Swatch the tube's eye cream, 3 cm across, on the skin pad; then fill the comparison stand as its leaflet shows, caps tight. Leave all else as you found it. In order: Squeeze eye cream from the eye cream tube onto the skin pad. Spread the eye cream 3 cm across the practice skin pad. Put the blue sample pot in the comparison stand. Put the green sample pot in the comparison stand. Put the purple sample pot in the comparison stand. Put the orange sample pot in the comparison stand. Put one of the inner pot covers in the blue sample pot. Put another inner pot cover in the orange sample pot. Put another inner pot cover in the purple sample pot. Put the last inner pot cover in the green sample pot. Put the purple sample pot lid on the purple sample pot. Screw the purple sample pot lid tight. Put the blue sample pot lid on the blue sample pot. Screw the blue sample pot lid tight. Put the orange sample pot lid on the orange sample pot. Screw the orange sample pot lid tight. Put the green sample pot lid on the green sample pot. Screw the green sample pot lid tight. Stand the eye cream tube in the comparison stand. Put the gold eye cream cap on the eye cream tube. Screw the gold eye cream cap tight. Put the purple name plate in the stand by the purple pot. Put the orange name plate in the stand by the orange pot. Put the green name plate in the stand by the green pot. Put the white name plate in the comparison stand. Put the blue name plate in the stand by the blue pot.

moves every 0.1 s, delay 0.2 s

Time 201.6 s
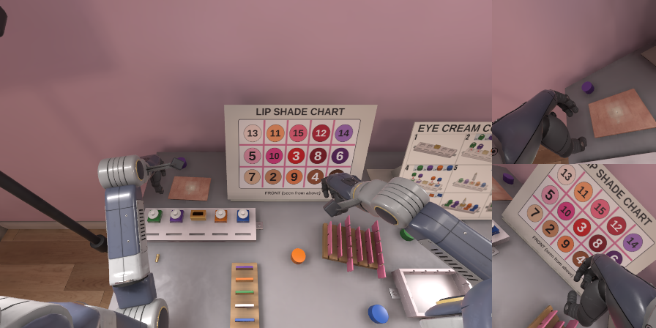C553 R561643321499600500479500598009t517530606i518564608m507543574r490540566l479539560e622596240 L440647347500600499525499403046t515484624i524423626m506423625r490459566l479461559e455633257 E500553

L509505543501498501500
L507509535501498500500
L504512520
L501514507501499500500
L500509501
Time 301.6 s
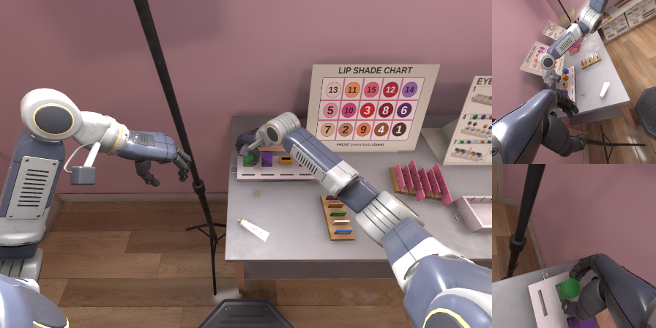C553 R506653370501600500424501565043t515518624i524576626m507576626r490540563l478540557e575607296 L460609319500600500406500465043t515482625i523424625m506424626r490460566l478461560e400608266 E500553

R500498500500460502500t500505500i500495500m500494500r500500501
R499498499500476502500t500504500i500495500
Rt500503500m500495500r500500501
Rt500499500i500495500m500499500
Rt500504499i499498499m500498499
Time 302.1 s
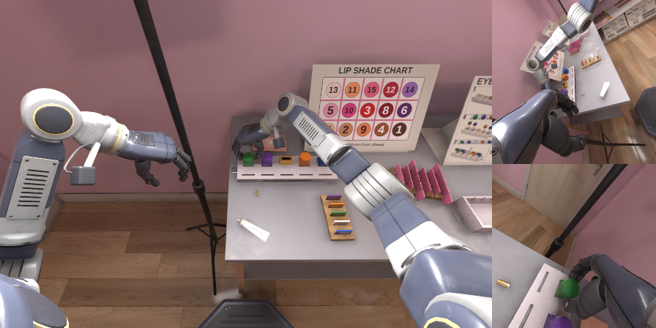C553 R506653370499600500400499508034t515522624i524571625m507571626r490540566l479539559e568599303 L460609319500600500406500465043t515482625i523424625m506424626r490460566l478461560e401608266 E500553

R501499499t501510498i499496499m500496498r500500497l500500498
Rt501514497i499496499m500494498
Rt501512497l501500497
Ri500494499r500500497
Rt500511498m499493498r500500497l501501497
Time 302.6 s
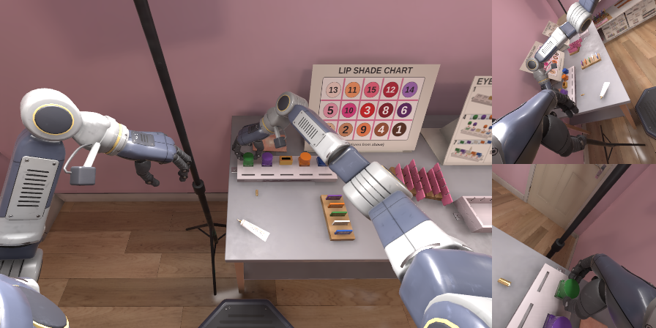C553 R506653370499600500400499508031t515524624i524570625m507570625r490540564l479539558e568599304 L460609319500600500406500465043t515482625i523424625m506424626r490460566l478461560e400608266 E500553

hold
R501500499500507499500t501514497i499493498r500500497l500500498
R501501498500525499500t501515497m500492498l500500498
R501501497500541500500t501517496i499492498r500501497l500500498e514531474
R501500498500546501500m500491497e499538469
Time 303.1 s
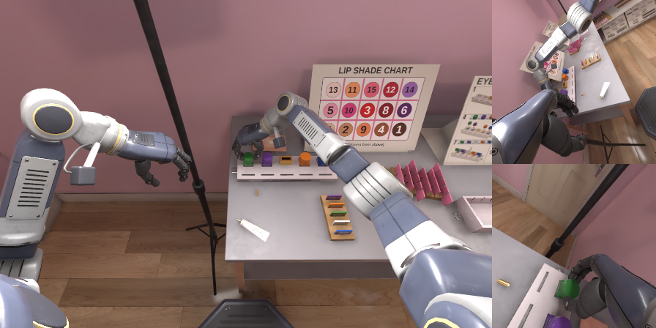C553 R506653370501600500402501517030t515524624i524569625m506570625r491540560l479540554e571602301 L460609319500600500406500465043t515482625i523424625m506424626r490460566l478461560e401608266 E500553

R501500499500547500500t502516496l500501499
R500500499500547499500m500490497r499501499l500501499e489521481
R500500499501547500500
R500500499500549500500
R500500499500551499500r500501499l500501499
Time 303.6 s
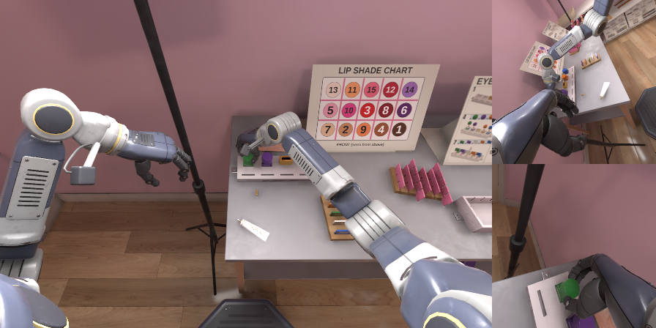C553 R506653370500600500450500587030t514525624i524569625m506570625r490541557l479541552e568617288 L460609319500600500406500465043t515482625i523424625m506424626r490460566l478461560e401608266 E500553

R500500499500548499500
R501500498500539499500
R501500498500529499500t505516496r500501499
R501499498500521499500
R501499498500513500500e490492508
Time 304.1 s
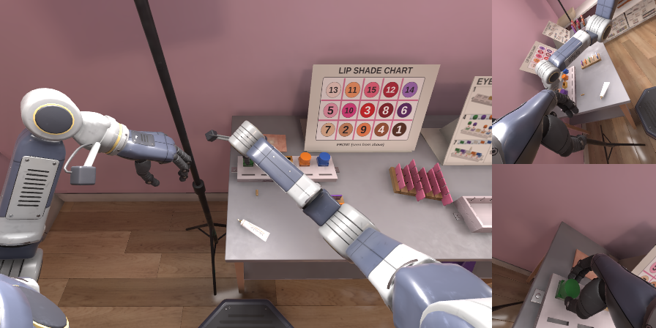C553 R506653370500600500530500595030t512525624i525569625m507570626r490542556l478542551e554615291 L460609319500600500406500465043t515482625i523424625m506424626r490460566l478461560e401608266 E500553

R501499498500506500500t508516496i497492498
hold
hold
Rt509516496 Lt500501500i500499500
Lt500506501i499492502m499508497
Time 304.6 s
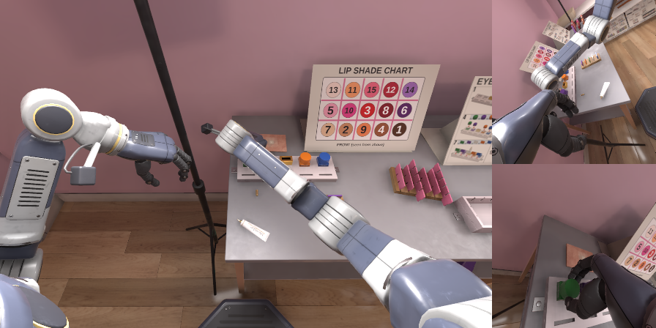C553 R505653370500600501545499589030t512525624i524569625m507570626r490543556l478542551e551613293 L460609319500600500406500465043t515482625i523424625m506424626r490460566l478461560e401608266 E500553

Lt500517501i496482501m499526479
Lt500524500i493475499m499529463
Lt500524498i494479497m500521457
Rt509517496 Li495488497m501508470
hold
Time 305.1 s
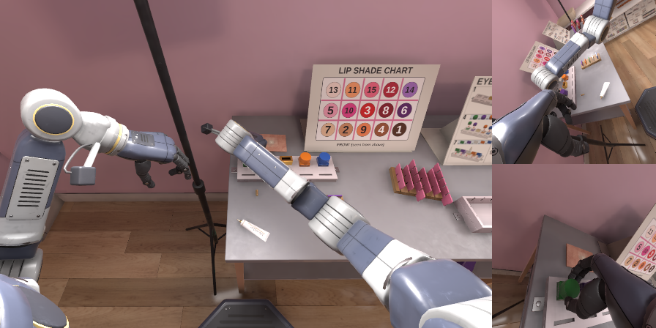C553 R505653370500600501545499589030t513525624i524569625m507570626r490543556l478542551e551613293 L460609319500600500406500465060t515502626i519402626m505452597r490460566l478461560e401608266 E500553

Lm500501495
Lm500500498
Rt506509498i499495499m499494498 L503502498500499500500t500489501i500507501
R501499499t500501500i500499500m500499500 L508507498499498499500t500484500i500511501
R501499499499500500500t500499500i500501500m500501500 L514514498498496497500t500485499i500513501
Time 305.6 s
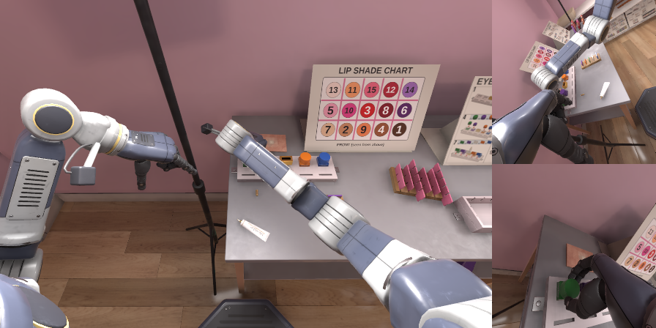C553 R505653370500600501545499589030t513525624i524569625m507570626r490543556l478542551e551613293 L460609319500600500406500465071t515512623i515395624m506456575r490460566l478461560e401609266 E500553

R501499499499501500500t500498500i500503500m500503500 L520522497497493494500t500489493i500513492
R502499499500501500500t501497500i500504500m500504500 L524527497495491492500t500488486i500513486
Rt501495500i500505500m500505500r500499502l500499501 L526529497494489491500t501490485i501512483
R501498499t502496500m500503500r500499504l500499504 L527530497493487491500t501489488i501510489
R500497499i499502500r500498507l500499503 L526529497492486491500t500495495i501509496
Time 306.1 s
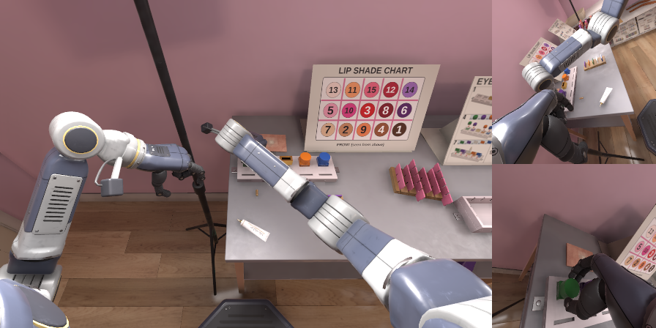C553 R506653370500600500545500589039t513521624i524574625m507575626r490542556l478542551e551613293 L471622318513599492413507451033t516486612i516420612m506456575r490460566l478461560e411620258 E500553

R500495500500501500500l501498505 L524527497492487491500i500503499e529520476
R500493500r500499503l500500503 L523527497491487491500t500499500e530517476
R502489498r500500502l500500503 L522527497490487491500t501495499i501503499m500500498r500500499l501500499
R507484495500498500500r500500502l500500502 L523528497490488492500t501498500i500501500m500500499r500499500l501500500
R516482489500496501500l500500502 L525528497490488493500t500498499i500504499r500500499l501500499
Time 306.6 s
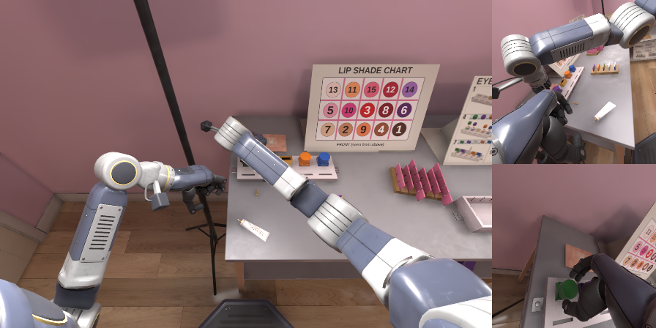C553 R505651370500600500546500589043t514518624i523576625m507576626r490540563l478540556e551612294 L484636316531593482428511431025t516481607i516426608m506456575r490460566l478461560e429631245 E500553

R527485482500495501500r500500502 L526530497489488493500t500501500i500500501m500500501r500500501l500500501
R536490477500493500500l501500501 L526531497489489493500t500499500i500502500r501500500l500499500
R540494473499490499500 L525529496491491494500i500499500r500500501l500500501
R542497471499489499500r500500501 L521524497493494496500i500499500
R543499472500489500500l500499501e526519460 L516518497495496498500
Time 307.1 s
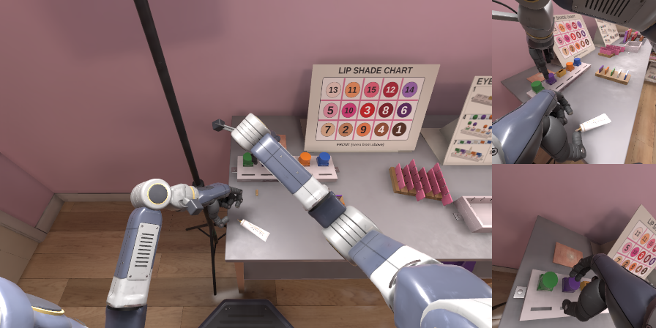C553 R518643362500600500537500593043t514518624i523576625m507576626r490540565l479540559e563621284 L498653315549583472446504416020t517478606i517430608m506456574r490460566l479461559e457634234 E500553

R542500472500488500500 L509511497
R541500472500487500500 L503504498500499500500
R541500471499487500500
R542499472499487499500 L499499499500500500500
R543499472500487499500
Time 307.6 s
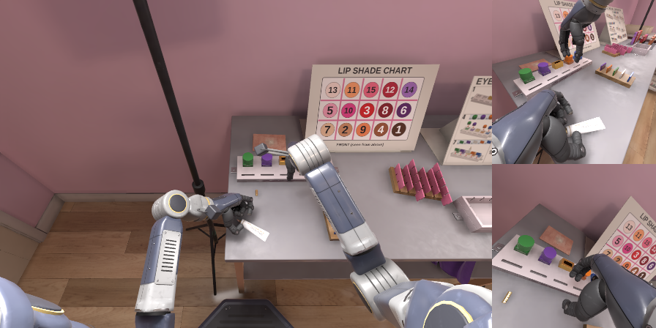C553 R542643347499600500514500599043t514518624i523576625m507576626r490540566l479539560e571631259 L504660314553579470451500413020t517477606i517428608m506456574r490460567l479461560e463634232 E500553

R542500472500487500500
R542500472500488500500 L500500499
R542500472499490499500
R539500474499491499500
R533500477500493499500
